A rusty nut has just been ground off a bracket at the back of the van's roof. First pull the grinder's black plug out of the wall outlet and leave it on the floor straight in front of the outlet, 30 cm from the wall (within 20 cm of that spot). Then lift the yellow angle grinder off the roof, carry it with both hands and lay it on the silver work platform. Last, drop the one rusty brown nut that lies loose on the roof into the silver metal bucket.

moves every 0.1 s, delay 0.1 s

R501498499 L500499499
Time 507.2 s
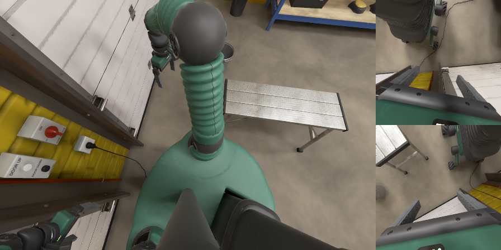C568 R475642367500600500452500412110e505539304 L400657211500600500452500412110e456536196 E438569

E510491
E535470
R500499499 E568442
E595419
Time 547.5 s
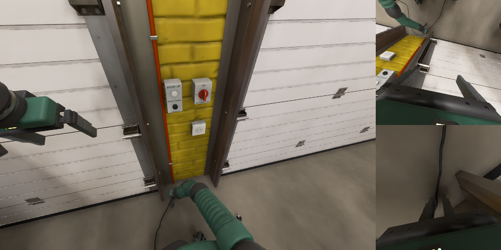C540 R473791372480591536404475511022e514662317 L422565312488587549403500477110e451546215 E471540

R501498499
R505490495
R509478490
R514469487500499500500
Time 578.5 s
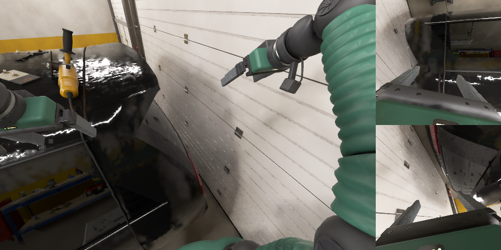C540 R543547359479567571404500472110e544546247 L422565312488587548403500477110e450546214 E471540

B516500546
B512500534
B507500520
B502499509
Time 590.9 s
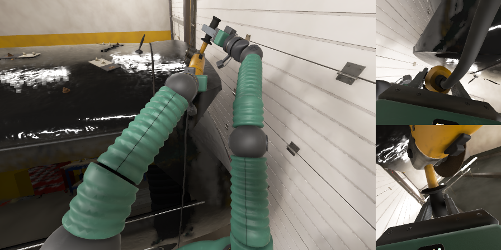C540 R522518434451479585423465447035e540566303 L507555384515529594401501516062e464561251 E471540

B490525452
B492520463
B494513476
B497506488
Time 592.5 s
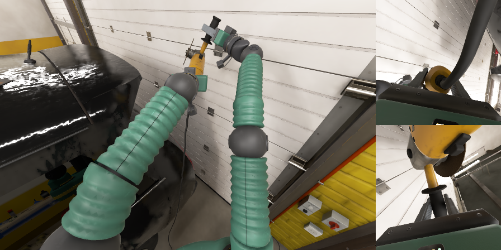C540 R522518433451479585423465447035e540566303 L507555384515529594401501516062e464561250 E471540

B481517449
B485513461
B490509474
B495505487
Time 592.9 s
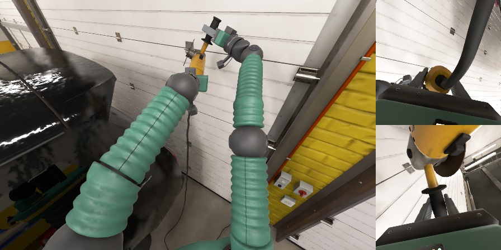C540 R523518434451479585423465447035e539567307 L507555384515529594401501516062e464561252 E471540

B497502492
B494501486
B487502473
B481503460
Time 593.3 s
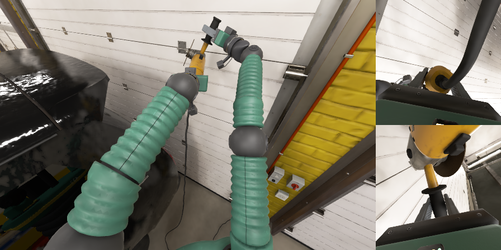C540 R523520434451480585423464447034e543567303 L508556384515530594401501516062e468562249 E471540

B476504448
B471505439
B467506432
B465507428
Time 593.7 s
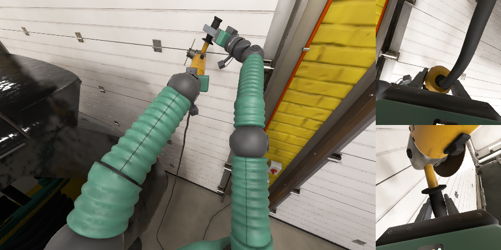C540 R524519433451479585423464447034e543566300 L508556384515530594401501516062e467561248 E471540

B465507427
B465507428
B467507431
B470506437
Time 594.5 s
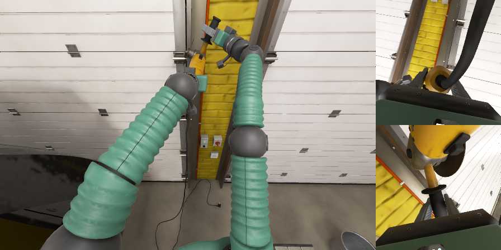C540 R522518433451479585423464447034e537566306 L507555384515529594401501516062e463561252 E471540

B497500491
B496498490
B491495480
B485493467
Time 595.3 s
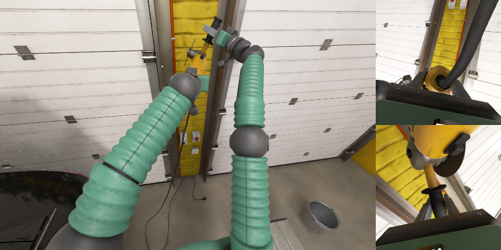C540 R524519433451479585423465447034e544566304 L509556384516530594401501516062e470561250 E471540

B467486427
B466487427
B467487429
B470488433
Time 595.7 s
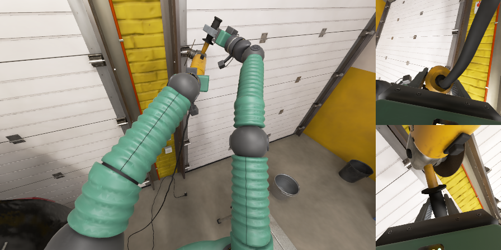C540 R523520433451479585423464447034e537566303 L508556384515530594401501516062e463561249 E471540

B474489441
B478490450
B483492461
B488494474
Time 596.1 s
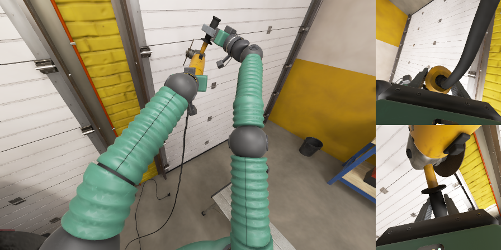C540 R522518433451479585423464447034e536566305 L507555384515529594401501516062e462561251 E471540

B494497487
B498497493
B497494486
B493489473
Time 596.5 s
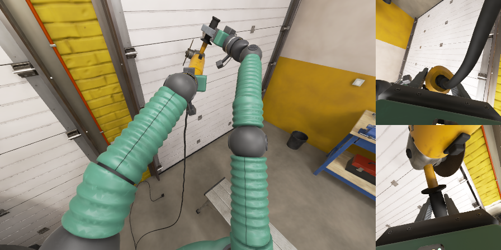C540 R522519434451479585423464447034e539566305 L506556384516530594401501516062e464561251 E471540

B488484460
B485479448
B482475439
B479472432
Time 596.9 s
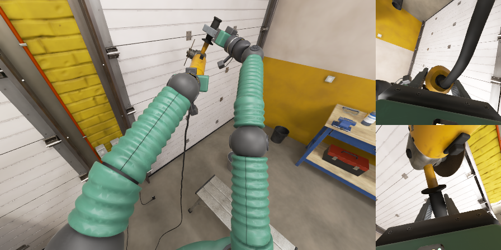C540 R524518434451479585423465447034e549566305 L509555384516529594401502516062e474562252 E471540

B478471428
B478471426
B478472427
B478474431
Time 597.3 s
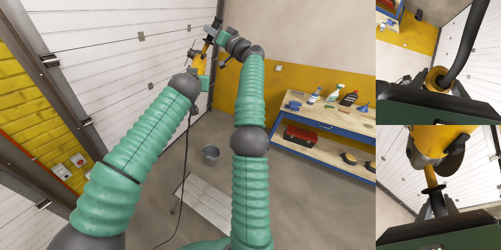C540 R524520434451479585423464447034e538567304 L508556384515530594401500516062e464562250 E471540

B480476437
B484479445
B487483455
B490487467
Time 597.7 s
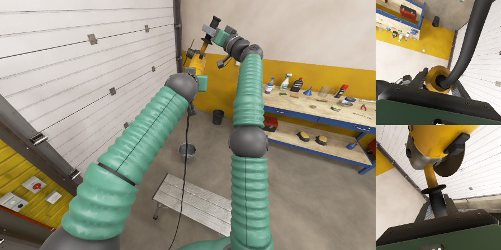C540 R522518433451479585423464447034e538566303 L507555384515529594401501516062e462560250 E471540

B495492480
hold
hold
hold
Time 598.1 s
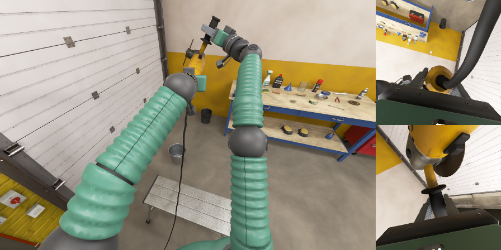C540 R521519433451479585423464447034e535566304 L506556384515530594401501516062e460561250 E471540

hold
hold
hold
hold
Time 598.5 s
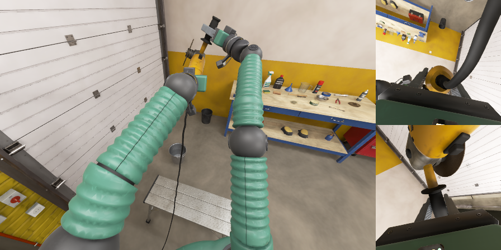C540 R522519433451479585423465447034e540566304 L507556384516529594401501516062e466561250 E471540

hold
hold
hold
R496495493 L496497494500500500500
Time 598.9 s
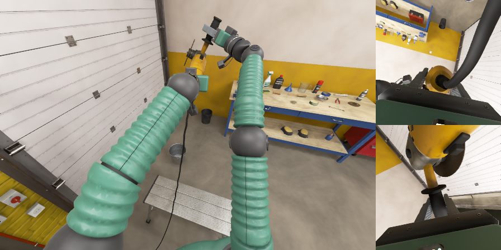C540 R523519434451479585423464447034e539567306 L508556384515530594401501516062e464561251 E471540

hold
L497496491
hold
hold
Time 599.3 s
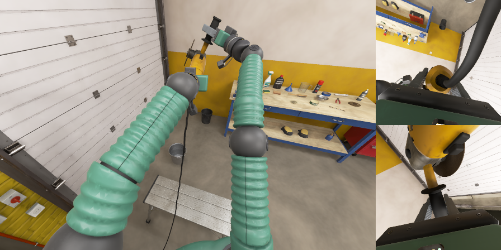C540 R523519434451479585423465447034e539567305 L508556384516530594401502516062e465561251 E471540

hold
hold
hold
hold
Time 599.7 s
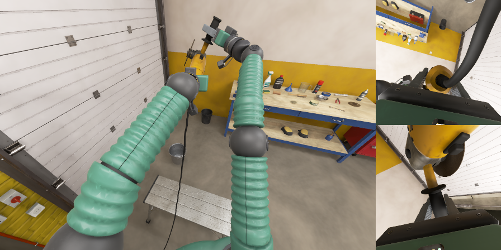C540 R523519434451479585423465447034e539567305 L508556384516530594401502516062e465562251 E471540

hold
hold
hold
hold
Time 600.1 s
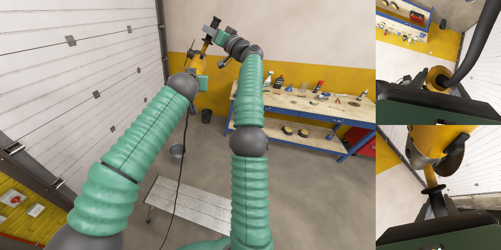C540 R523519434451479585423465447034e539567305 L508556384516530594401502516062e465562251 E471540

hold
hold
R499495492500500500500
hold
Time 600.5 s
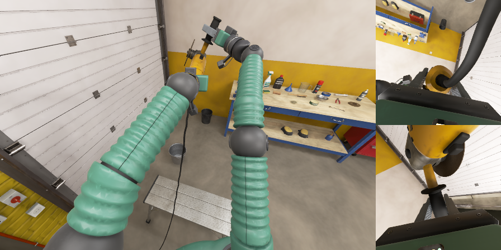C540 R523519434451479585423465447034e539567305 L508556384516530594401502516062e465562251 E471540

hold
Le498504506
Le495505508
R499496493500500501500 Le494506509
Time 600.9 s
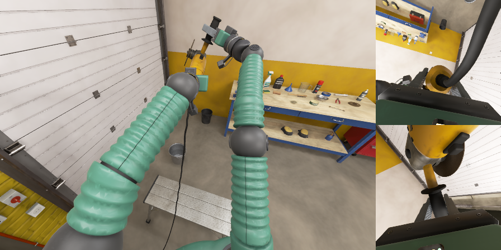C540 R523519434451479585423465447034e539567305 L508556384516530594401502516062e463562252 E471540

R499496493 Le494507509
L498497493e494507509
R497504492 L496505492e493502503
R493517492500498501500 L494517490501498501500e493496495
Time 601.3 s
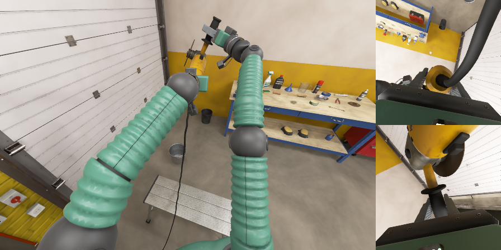C540 R523519434451479585423465447034e538566304 L508557384516530594401502516061e460563253 E471540

R488530491499497501500 L491529488501497501500
R485539491498497500500 L490537488500497501500
R483546492498497500500 L488544488499497501500
R481550493498496501500 L487548488499496501500
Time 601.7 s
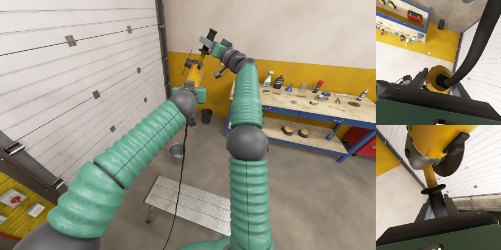C540 R518534433448479583425465444034e534561299 L505571383513530594401502513061e458558248 E471540

R481552494498496501500 L488550489499496502500
R482552494498496500500 L488550490499496502500
R482552494498496500500 L489550490499496502500e505504505
R482552493498496500500 L489549489499496502500
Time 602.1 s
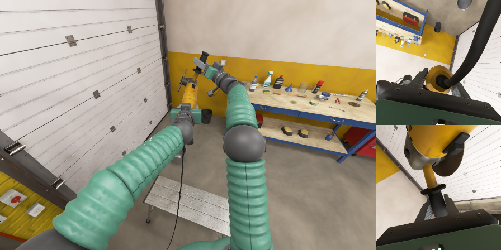C540 R512557433444480580428463441034e532562300 L501593381508532594400502508061e461557246 E471540

R481551493499496500500e490515516 L488549488499496502500
R480551493499496500500 L487549489499496502500
R480551493499496500500 L487550489499496502500
R481551493498497500500 L488550489499496502500
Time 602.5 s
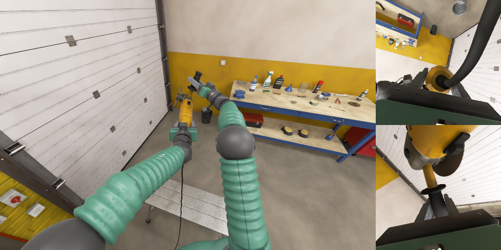C540 R505578432440481578431462438034e529566304 L497613379503533594400502503061e460559249 E471540

R482551494498497500500 L489550490499496502500
R482550494498497500500 L489550490499496503500
R482550494499497500500 L489550490499496503500
R481550493499497500500 L488550490499496503500
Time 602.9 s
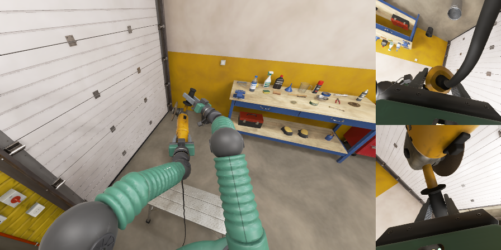C540 R497604431435482574435461435034e527577313 L492638377498535594400502497061e460568260 E471540

R481550493498497500500 L488550489499496503500
R481550493498497500500 L488550489499496503500
R482550494498497500500e493539519 L489550490499496502500
R482550494498497500500e493542517 L489550490499497503500e500537524
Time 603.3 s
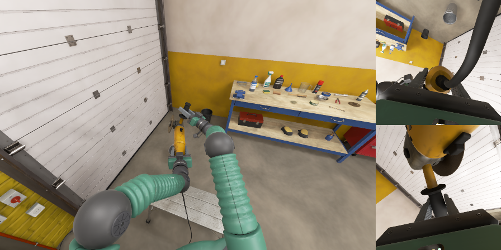C540 R491625430432483571439460432034e525587319 L488658376493536593400502492061e461576267 E471540

R482550494498497500500e495544515 L489550490499497503500e490542526
R482549493499497500500 L489550490499496503500e482548525
R481549493499497500500e505546512 L489550490498496502500e487549522
R481549493498497500500e508548510 L489550490498497502500e493548517
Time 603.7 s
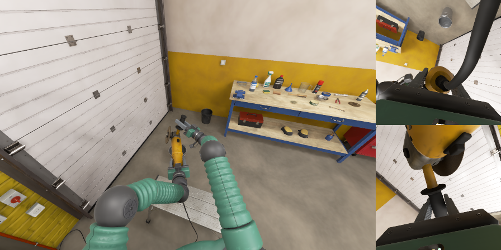C540 R483651429428484567443458429034e524609326 L484683374487538592401502486061e455597278 E471540

R485544494498497500500 L490546490499497503500e499544512
R487539493 L492541490499497503500e500542509
R489530494499498500500 L494532491499498503500e501535506
R491521494e507530500 L495524491499498503500e499527503
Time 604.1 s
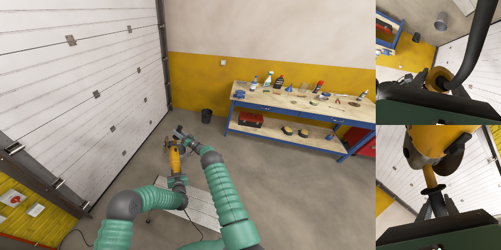C540 R476671428425484564447457427034e525627328 L480703372483539591402501481061e454613282 E471540

R494508495e508517500 L496512492e500518502
R498499496 L498503493
hold
R499492496
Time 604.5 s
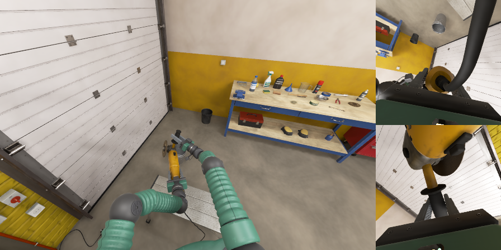C540 R475678428424485564447457427034e527631328 L479709372482540590402501480061e453618283 E471540

hold
hold
R499493497 L500498495
R499496497e500505500 L500500495e503506500
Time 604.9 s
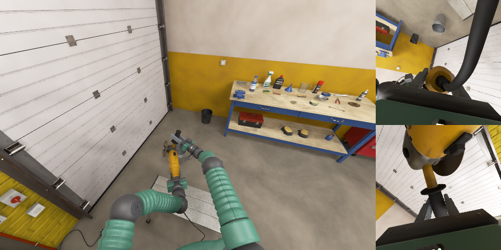C540 R475678428424485564447457427034e527631328 L479708372482540590402501480061e453618283 E471540

R499500497e500508499 L500504494
R499505496e500513500 L499509494e502513501
R499508497500500500500e500518500 L499512495e503518500
R499513497e500523500 L500517494e503522500
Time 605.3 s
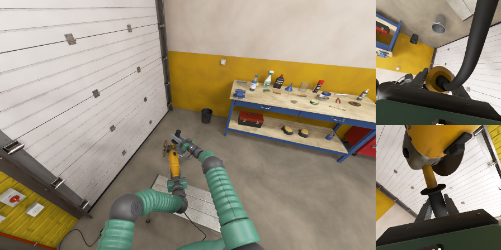C540 R475677428424485564447457427034e527632328 L479708372482540590402501480061e453619283 E471540

R499516497e500525500 L500520495e503525500
R499519497e500529499 L500524495e504528500
R499523497e500533499 L500527494e504531500
R499521496e500530499 L500525494e503529500
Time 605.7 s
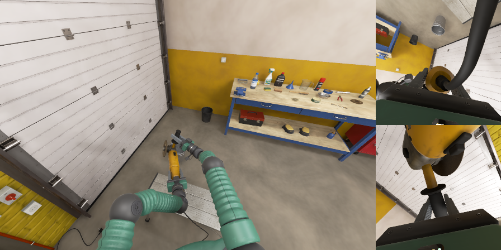C540 R475678428424485564447457427034e527631328 L479709372482539590402501480061e453618283 E471540

R499516497e500525500 L500520494e503525500
R499515497e500525500 L499519495e503524500
R499515497e500525500 L499519494e503525500
R499516497e500525500 L500520494e503525500
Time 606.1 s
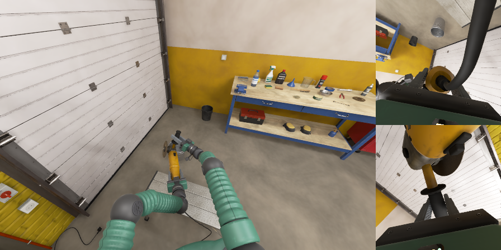C540 R475679428424485564447457427034e527634328 L479710372482540590402501480061e453620283 E471540

R499515497e500525500 L500519495e503524500
R500515497e500525500 L500520495e503525500
R499515497e500525500 L499520495e502525500
R499516497e501526500 L499520495e502525500
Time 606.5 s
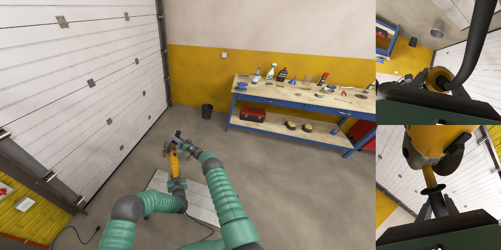C540 R475679428424485564447457427034e527633328 L479710372482539590402501480061e453620283 E471540

R499516497e501526500 L499520495e503525500
R499516497e500525500 L500520495e503524500
R499515498e500525500 L500519495e503524500
R499515498e500525500 L500519495e502524500
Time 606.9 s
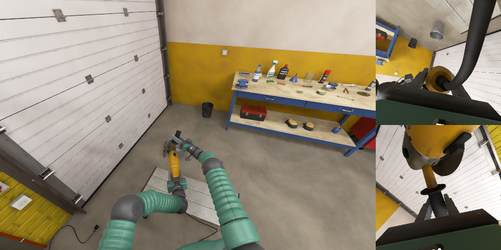C540 R475679428424485564447457427034e527634328 L479710372482540590402501480061e453620283 E471540

R500516498e500526500 L500520495e502525500
R499515497e500525500 L499520495e502524500
R499515497e500525500 L499520495e503524500
R499516497e500526500 L499520495e503525500
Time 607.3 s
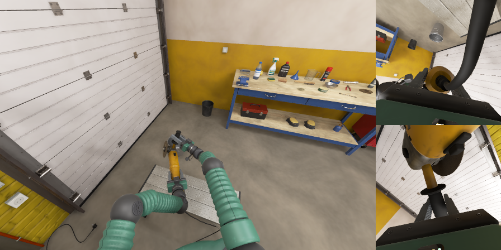C540 R475679428424485564447457427034e527633328 L479710372482539590402501480061e453620283 E471540

R499516498e500525500 L500520495e503525500
R499516498e500526500 L500520495e503525500
R499515498e500525500 L500519496e503524500
R499515498e500524500 L500519495e502524500
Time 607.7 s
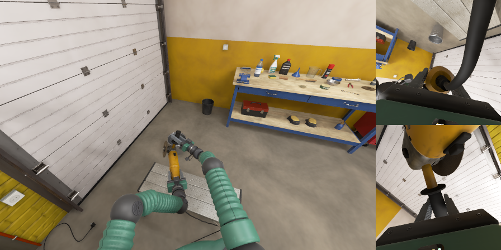C540 R475679428424485564447457427034e527634328 L479710372482540590402501480061e453620283 E471540

R499512498e499521500 L499516495e501522500
R500508498e499517500 L499513495e501518500
R499503498 L499508496e502514500
R499499497 L500504495
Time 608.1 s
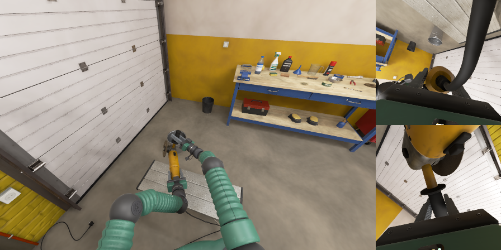C540 R475678428424485564447457427034e527631328 L479708372482540590402501480061e453618283 E471540

R499496497 L500500495
R500494497
hold
hold
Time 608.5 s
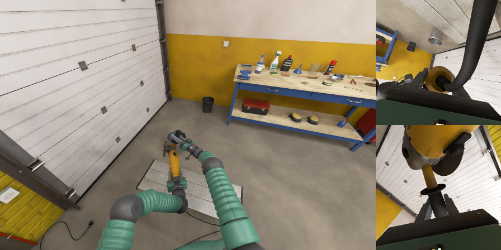C540 R475678428424485564447457427034e527632329 L479709372482540590402501480061e453618283 E471540

hold
hold
R499494498e500502500 L500498495e502502500
R499497498e500506500 L500501495
R499501498e499510499 L500505495
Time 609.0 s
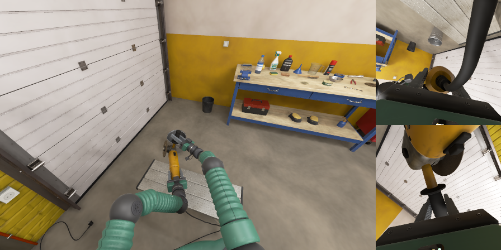C540 R475677428424485564447457427034e527631329 L479708372482540590402501480061e453618283 E471540

R499504498e500514500 L499509496e503513501
R499510498e501519500 L500514495e503519500
R500514498e500523500 L500518495e502523500
R500517498e500525500 L500521496e503525500
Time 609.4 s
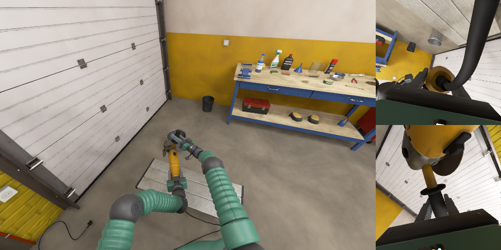C540 R475677428424485564447457427034e527632329 L479708372482540590402501480061e453619283 E471540

R499520498e500529499 L499524496e503528500
R499524498e501533499 L500528495e504531500
R499522498e501530499 L500526495e504529500
R500517498e500525500 L500521496e503525500
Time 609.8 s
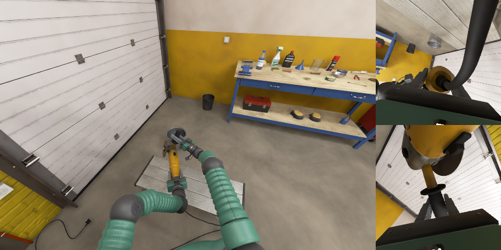C540 R474679428424485563447457427034e527632329 L479710372482540590402501480061e453619284 E471540

R500515498e500524500 L499519496e502524500
R499515498e500525500 L499520495e502525500
R499516498e500525500 L499520496e503525500
R499516498e500524500 L500520496e503524500
